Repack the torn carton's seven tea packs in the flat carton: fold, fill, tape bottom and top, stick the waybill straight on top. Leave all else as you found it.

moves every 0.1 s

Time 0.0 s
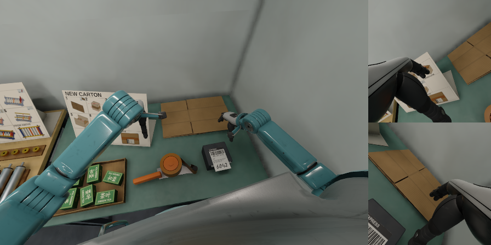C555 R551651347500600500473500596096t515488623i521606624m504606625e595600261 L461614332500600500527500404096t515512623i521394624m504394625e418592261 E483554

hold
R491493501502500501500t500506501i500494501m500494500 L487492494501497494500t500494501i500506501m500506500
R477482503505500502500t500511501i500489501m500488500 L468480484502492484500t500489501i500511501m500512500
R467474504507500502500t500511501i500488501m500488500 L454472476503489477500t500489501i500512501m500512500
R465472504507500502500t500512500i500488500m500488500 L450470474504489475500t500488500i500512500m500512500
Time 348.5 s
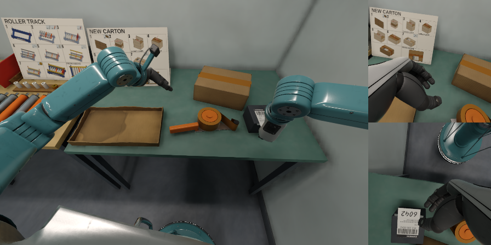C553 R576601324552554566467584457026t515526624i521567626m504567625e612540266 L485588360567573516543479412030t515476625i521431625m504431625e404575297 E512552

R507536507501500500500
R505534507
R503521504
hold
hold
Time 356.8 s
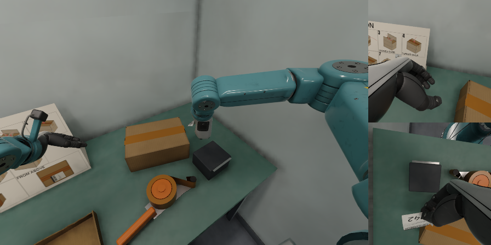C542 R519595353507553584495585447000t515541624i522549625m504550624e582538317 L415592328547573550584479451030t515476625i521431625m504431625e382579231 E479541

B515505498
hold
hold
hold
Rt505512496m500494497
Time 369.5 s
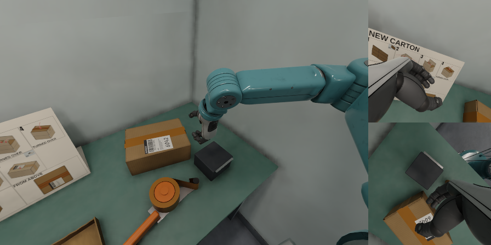C542 R509588344455553571529585455050t515514624i521579625m504579625e590536316 L369571299566550556575462445035t515478625i521429626m504429626e371544185 E479541

B486545453
B485552446
B484554444
L499501500 B485551447
B487544454
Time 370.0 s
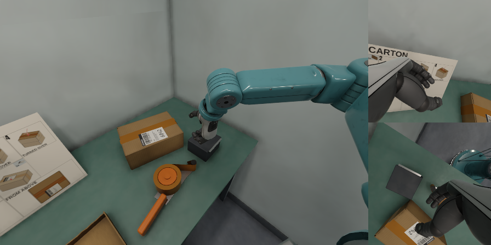C542 R510588345455553572529585455050t515514624i521579625m504579625e591536317 L369571299566549557575462445035t515478625i521429626m504429626e372544186 E479541

B490534465
B494520479
hold
hold
hold
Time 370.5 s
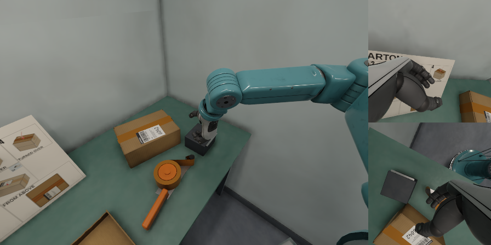C542 R510588345455553572529585455050t515514624i521579625m504579625e590536314 L369571299566549557575462445035t515478625i521429626m504429626e369544186 E479541

hold
hold
hold
hold
L482500503
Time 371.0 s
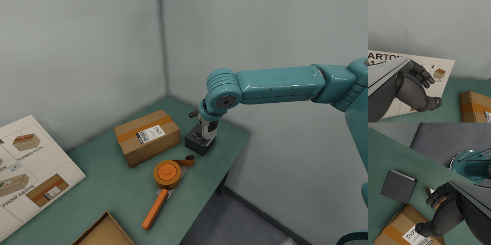C542 R510588345455553572529585455050t515514624i521579625m504579625e590536314 L368571299566550556575462445035t515478625i521429626m504429626e369544186 E479541

L465500505
L458500506
L459500506
L459499506
L462500506
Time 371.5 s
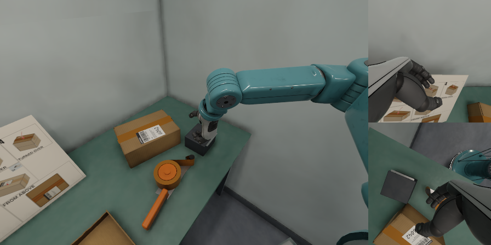C542 R510588345455553572529585455050t515514624i521579625m504579625e591536314 L346570302567549556574462445035t515478625i521429626m504429626e369557199 E479541

L477501504
hold
L499499500
hold
hold
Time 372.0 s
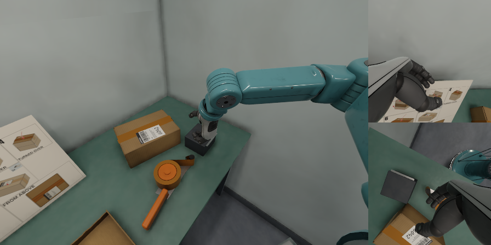C542 R510588345455553572529585455050t515514624i521579625m504579625e591536314 L342571303566549556575462445035t515478625i521429626m504429626e369559205 E479541

E502500
E517503
E545508
E579514
E608519
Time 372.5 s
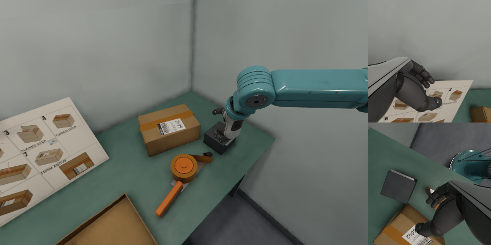C544 R535587340472553580518585450050t515514624i521579625m504579625e607535291 L363570336577549540561462430035t515478625i521429626m504429626e367558234 E491544

E624522
E625522
E610519
E582514
hold
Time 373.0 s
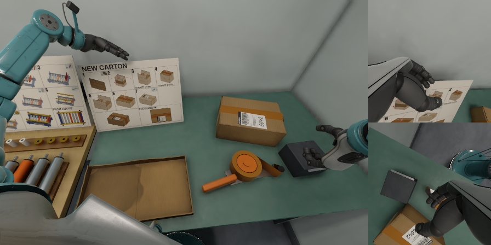C550 R590585303519553583488585448050t515514624i521579625m504579625e625533224 L442568393587549493514462408035t515478625i521429626m504429626e391555305 E524549

hold
hold
hold
hold
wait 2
L500501509500501500500
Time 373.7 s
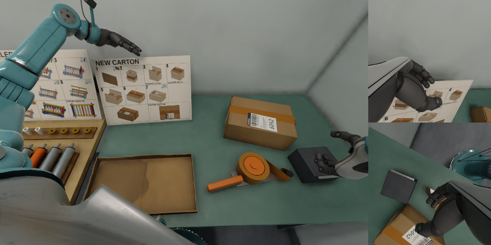C551 R595585297525553581485585449050t515514624i521579625m504579625e624533215 L454567397586549487507462408035t515478625i521429626m504429626e397555313 E528550

L501503517
L502504520500501500500
L502505517
L501509511
L501513506
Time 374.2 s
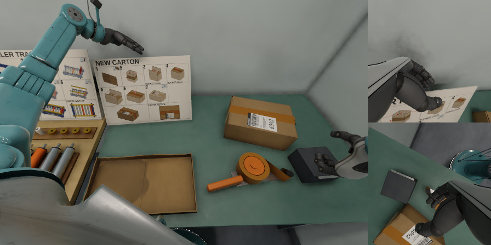C551 R595585297525553581485585449050t515514624i521579625m504579625e624533215 L455570405586549485505462408035t515478625i521429626m504429626e407556319 E528550

L500515503
L500516500
L500516499
L500515498
L500515497
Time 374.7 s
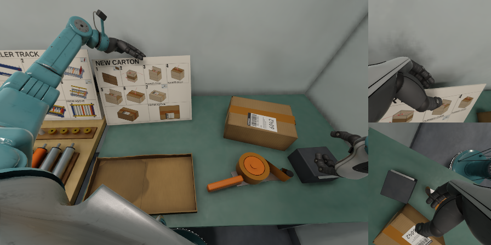C551 R595585297525553581485585449050t515514624i521579625m504579625e624533215 L455578405586549485506462408035t515478625i521429626m504429626e407559318 E528550

L500513497
L500508498
hold
hold
Lt500495500i500503500m500504500
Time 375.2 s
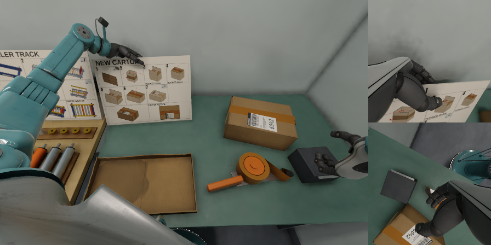C551 R595585297525553581485585449050t515514624i521579625m504579625e624533215 L455582405586549485506462408035t515478625i521429626m504429626e406561317 E528550

Lt500493500i500505500m500506500
Li500505500m500506500
Lt500494500i500506500m500506500
Lt500495500i500506500m500506500
Lt500495500i500506500m500506500
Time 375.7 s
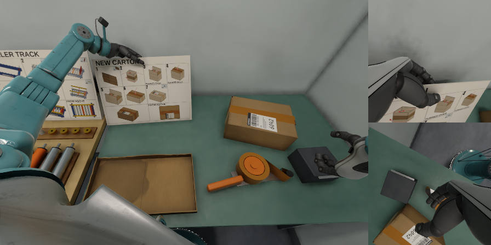C551 R595585297525553581485585449050t515514624i521579625m504579625e624533215 L455582405586549485506462408018t515470625i521437626m504437626e406561317 E528550

Lt500495500i500506500m500506500
Lt500495500i500506500m500506500
Lt500495500i500506500m500506500
Lt500495500i500506500m500506500
Lt500494499i500506499m500505499
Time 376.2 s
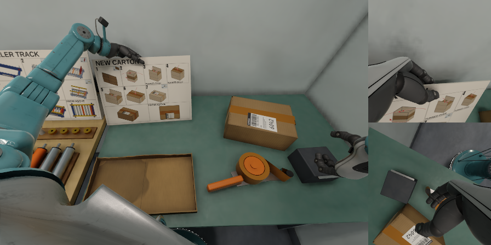C551 R595585297525553581485585449050t515514624i521579625m504579625e624533215 L455582405586549485506462408002t515463625i521446626m504447626e406561317 E528550

Lt500496499i500503499m500502499
Lt501487495i499508496m500503497
Lt502477490i498514493m501506496
Lt503474488i498516492m501507496
Lt503475488i499517492m501508496
Li501517492
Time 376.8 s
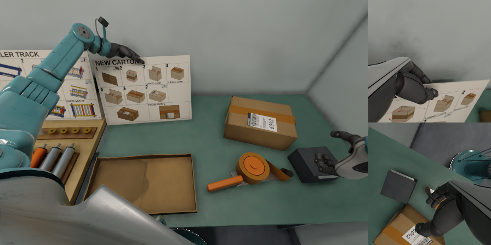C551 R595585297525553581485585449050t515514624i521579625m504579625e624533215 L455582405586549485506462408000t516460624i518447625m505448625e406561317 E528550

hold
Lt502476489
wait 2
L500498500
L501498500
hold
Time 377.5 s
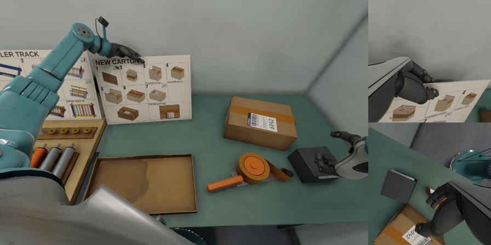C551 R595585297525553581485585449050t515514624i521579625m504579625e624533215 L455582405586549485506462408000t517460624i522448625m505448625e406561317 E528550

L500499500
hold
hold
L501494491
L501489482
L502486479
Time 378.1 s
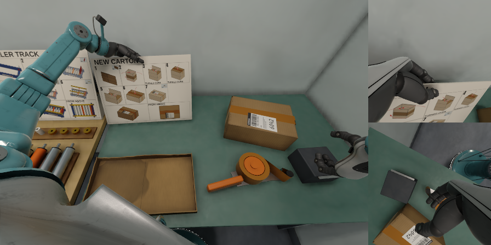C551 R595585297525553581485585449050t515514624i521579625m504579625e624533215 L456579400586550486506462408000t517460624i522448625m505448625e402561315 E528550

L504484480
L508481484e486489492
L511480489e492489497
L508486494t501476489i498515493m499510495
L503495498
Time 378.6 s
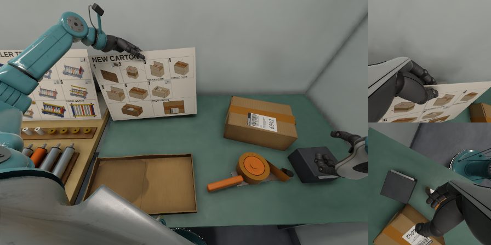C551 R595585297525553581485585449050t515514624i521579625m504579625e624533215 L459571394586550486506463407000t515460624i524449624m505447625e395556311 E528550

hold
Lt503474488i492511495
hold
hold
L505491495500501500500t508475489i498514494m502512494
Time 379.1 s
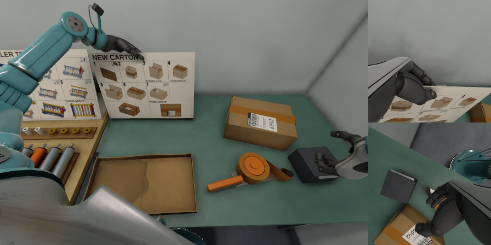C551 R595585297525553581485585449050t515514624i521579625m504579625e624533215 L460571393586549485506462408000t511460623i519449625m502446626e395556311 E528550

L512485490500502500500
L518488484500503500500
L522495479500504500500
L523499477500505500500
L523499476500506500500
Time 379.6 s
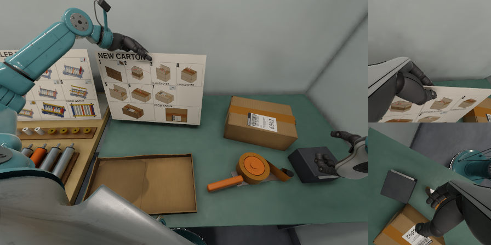C551 R595585297525553581485585449050t515514624i521579625m504579625e624533215 L470567383584550480500463407000t511460624i517449625m502447625e393555309 E528550

L524499476499506499500
L524499476499506499500
L524500476500505500500
L524500476500505500500t510474488i503514493m503511494
L524499476500506500500
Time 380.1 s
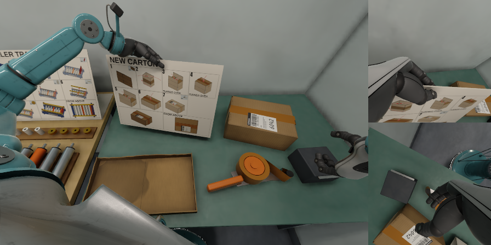C551 R595585297525553581485585449050t515514624i521579625m504579625e624533215 L482567371583549472491463408000t511460624i519449625m502447625e393556309 E528550

L522499478500506500500
L514499486
Li494511494
hold
hold
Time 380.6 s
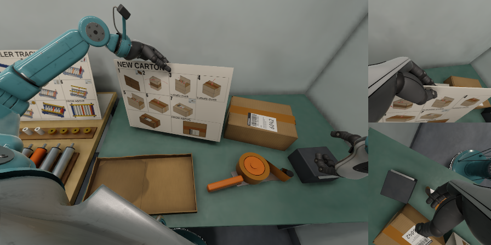C551 R595585297525553581485585449050t515514624i521579625m504579625e624533215 L488567365581549468486463408000t512460624i519449624m505447626e394557309 E528550

L500500500
Lt510475489i502514494m500512494
L503504500500499502500
L505507500500497504500
L506508500500497505500
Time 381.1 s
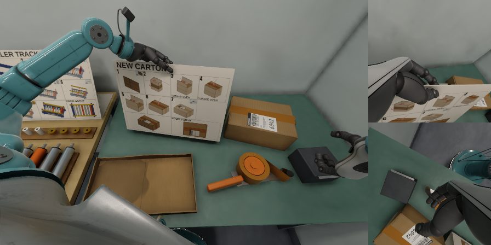C551 R595585297525553581485585449050t515514624i521579625m504579625e624533215 L489569365580552470489463408000t516461624i527450624m503447625e395557310 E528550

L505508500499498504500t505473488m502511494
L504509502499498503500
L502510504498499502500
L502509507497500501500
L502508511496500501500i493513493
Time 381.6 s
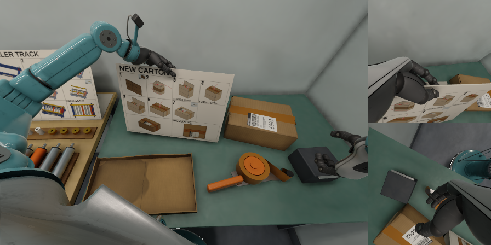C551 R595585297525553581485585449050t515514624i521579625m504579625e624533215 L491574367578555470493460409000t517461624i527451624m503447625e398560312 E528550

L503507515494500501500
L503507518493500501500
L504506518493500502500t508473488i500513494m502512493
L504506516493500502500
L503506514493500501500
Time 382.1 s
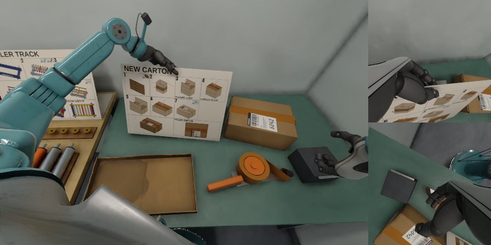C551 R595585297525553581485585449050t515514624i521579625m504579625e624533215 L493578376577552462494447415000t516461624i525450624m502448625e408563318 E528550

L502507513494499501500
L503506514495499502500t505473487i494513493
L503506512495500502500t504479491i494510495m502509495
L502504507t501493498i497503499m501503499
Lt501500500i500499500m500499500
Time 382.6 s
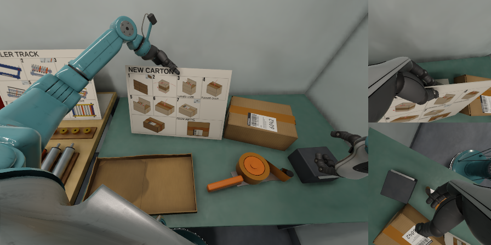C551 R595585297525553581485585449050t515514624i521579625m504579625e624533215 L494581381576551458495441420000t515462625i523450624m502447626e417563322 E528550

Lt501501500i502499500
Lt501502500i502498500m500499500
Lt501502500i502498500m500498500
L500500500499500500500t500505500i501493500m500493500
Lt499510500i500488501m500487499
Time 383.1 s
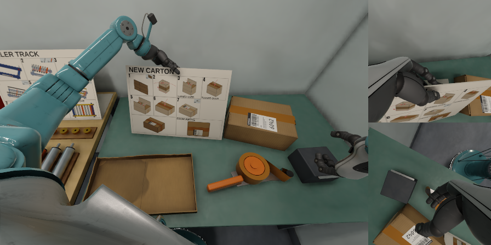C551 R595585297525553581485585449050t515514624i521579625m504579625e624533215 L494581381576550458496440420009t516467625i527444625m502441626e417563323 E528550

L500500500t499514500i498483501m500483499
Lt499511500i495482500m501486498
Li497490500m502492500
Li497497500m502499501
Lm501502501
hold
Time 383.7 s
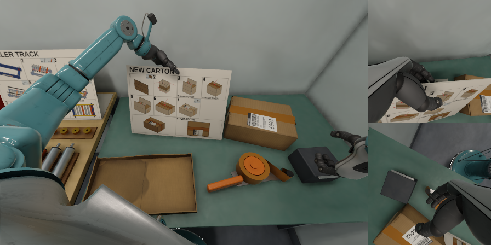C551 R595585297525553581485585449050t515514624i521579625m504579625e624533215 L494581381576550458496440420037t515479625i522427625m504427625e417563323 E528550

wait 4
L499501501
hold
hold
hold
L502489506
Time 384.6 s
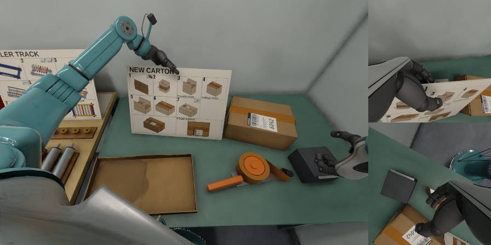C551 R595585297525553581485585449050t515514624i521579625m504579625e624533215 L494581382576550458496440420037t515479625i522428625m504427625e417563323 E528550

L502478511
L502471509
L501469501t500502500i499498500m500498500
L497467490t500508500i499492500m500492500
L493468480t500511500i500488500m500488500e483489496
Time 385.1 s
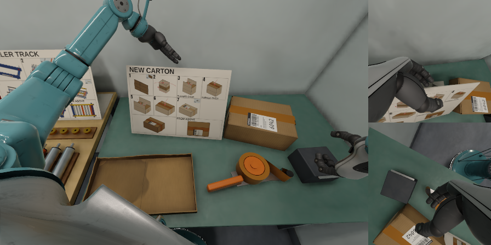C551 R595585297525553581485585449050t515514624i521579625m504579625e624533215 L494565382576551458496440420046t515483625i521423625m504423625e420557326 E528550

L487476468e470493488
L482484458i500495500m500495500
L479490451
L478492449
L478493448
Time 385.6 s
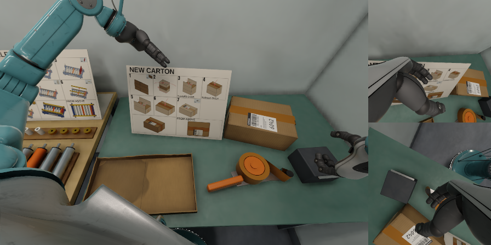C551 R595585297525553581485585449050t515514624i521579625m504579625e624533215 L483557358576551459496441420060t515490625i521416625m504416625e400553315 E528550

L479494452
L487496469
L496498488
hold
hold
